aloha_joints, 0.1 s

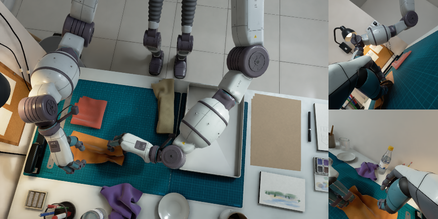R joints 62 18 -8 86 34 -82 3, 866 -236 119, -3 20 -98, 99 17 0, 30, tips 21 33 153, 30 83 154, 6 83 154. L joints 81 18 -66 57 -44 57 69, 812 -121 41, 16 -65 -74, 28 75 -60, 7, tips 22 -46 152, 29 -72 154, 6 -74 154. Torso joints 447. Base. Camera 924 79 1038, -29 -3 -96, -14 99 1
[1.409, 0.312, -1.156, 0.988, -0.770, 0.991, 1.208, 0.06, 0.022, -0.046, 0.152, 0.029, -0.072, 0.154, 0.006, -0.074, 0.154, 1.076, 0.321, -0.137, 1.505, 0.588, -1.425, 0.059, 0.25, 0.021, 0.033, 0.153, 0.030, 0.083, 0.154, 0.006, 0.083, 0.154, 0.447, 0.000, 0.000, 0.000]

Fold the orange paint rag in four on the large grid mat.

[1.400, 0.340, -1.161, 1.046, -0.770, 0.931, 1.270, 0.04, 0.021, -0.046, 0.153, 0.029, -0.069, 0.155, 0.006, -0.071, 0.155, 1.076, 0.321, -0.138, 1.506, 0.587, -1.425, 0.059, 0.26, 0.021, 0.033, 0.153, 0.030, 0.083, 0.154, 0.006, 0.083, 0.154, 0.447, 0.000, 0.000, 0.000]
